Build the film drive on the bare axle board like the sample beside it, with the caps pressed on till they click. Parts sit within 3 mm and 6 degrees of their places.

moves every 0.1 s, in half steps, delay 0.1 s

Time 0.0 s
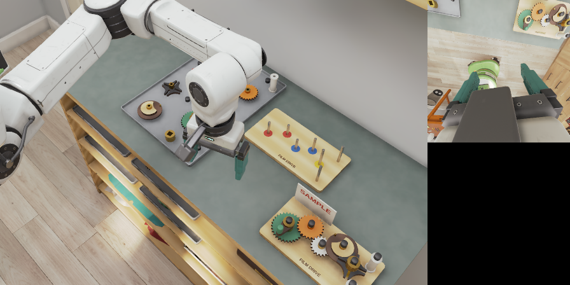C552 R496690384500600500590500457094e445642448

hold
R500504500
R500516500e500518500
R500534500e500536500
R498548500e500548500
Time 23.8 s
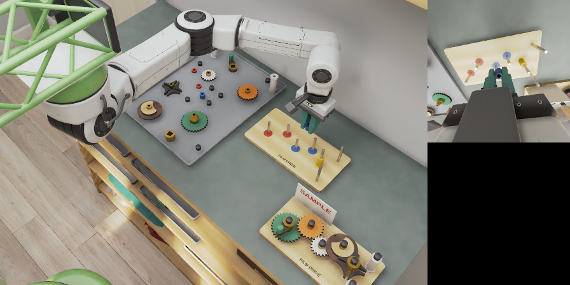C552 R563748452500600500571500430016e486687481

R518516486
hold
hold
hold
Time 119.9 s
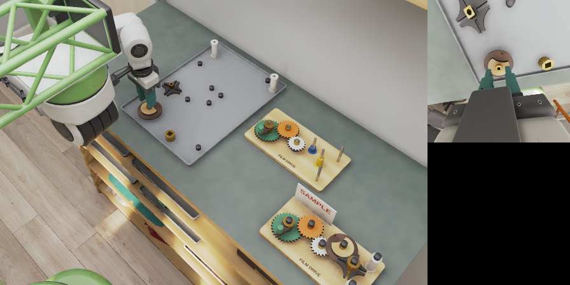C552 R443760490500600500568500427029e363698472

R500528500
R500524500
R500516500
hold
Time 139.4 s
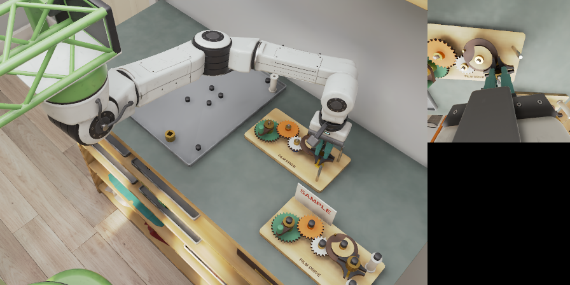C552 R569756438500600500587499451013e494694473

R498504500
R498506500
R498508500
R500500500500500500500
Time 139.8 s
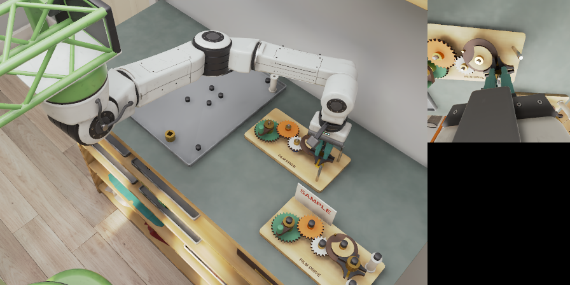C552 R569756438500600500587500451013e494695473

hold
hold
hold
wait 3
R498496500
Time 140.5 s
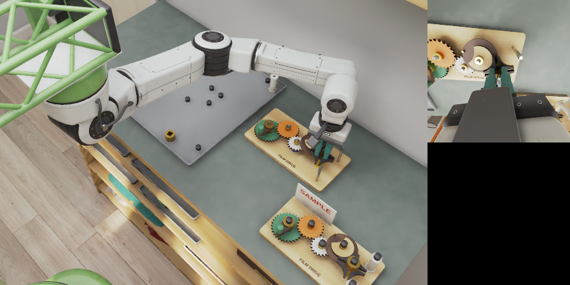C552 R569756438500600500587500451013e494695473

R498494500
R498494500500498502500
R500496498
R500498498500498500500
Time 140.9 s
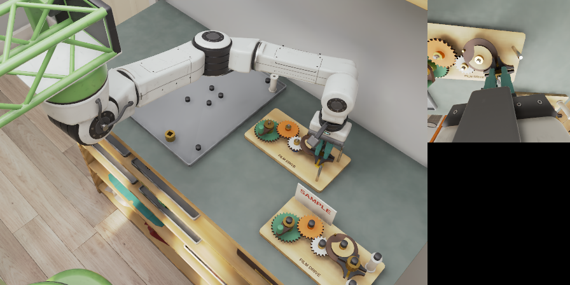C552 R569756438500600500588500452013e494695473

R500500500
R500504500
hold
R500504498
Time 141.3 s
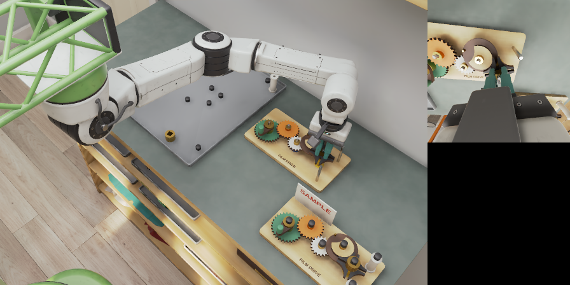C552 R569756438500600500588500452013e494695473

R498504500
R498508500
R498514500
R500498500
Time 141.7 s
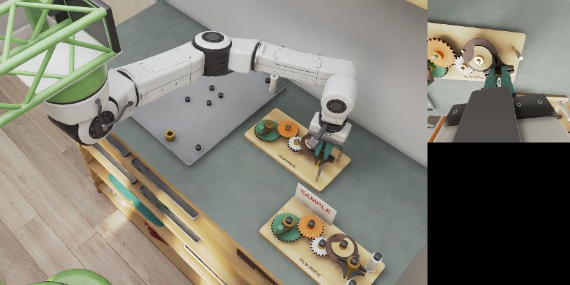C552 R569756438501600500588499452013e494695473

hold
hold
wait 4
R498496500
R498494500500502500500
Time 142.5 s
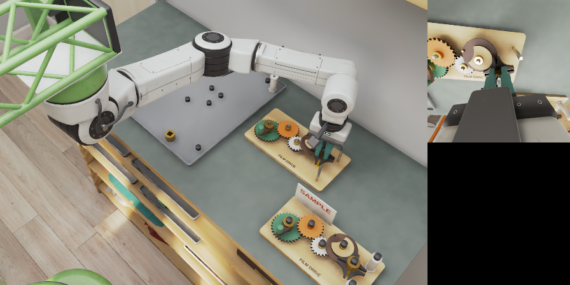C552 R569756438500600500588500452013e494695473

R500494498500506500500
R500498498500508500500
R500502498
R500504500
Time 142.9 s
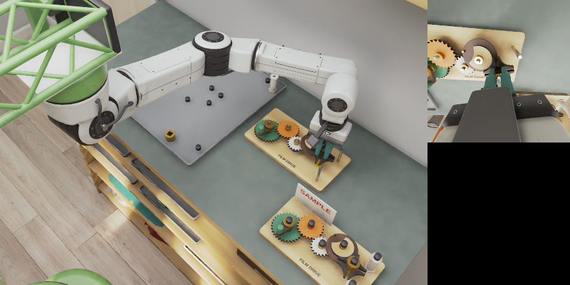C552 R569755438500600500586500449013e494695473

R500504500
R500504500
R500504500
R500506500
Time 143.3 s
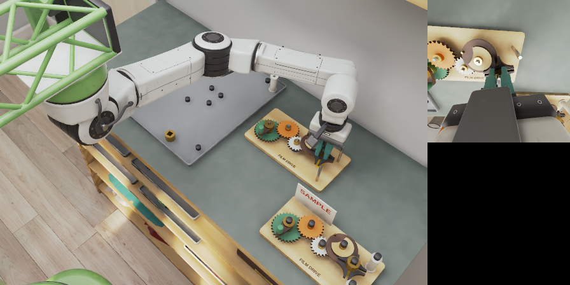C552 R569756438500600500586500449013e494695472

R500508500
R500510500
hold
R500500500
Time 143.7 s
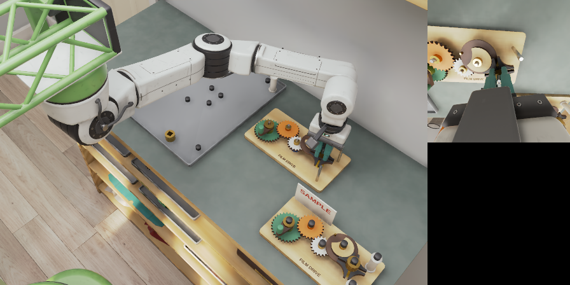C552 R569758438500600500586500449013e494696472

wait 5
R500500500500500500529
hold
hold
R500500500502500500500
hold
hold
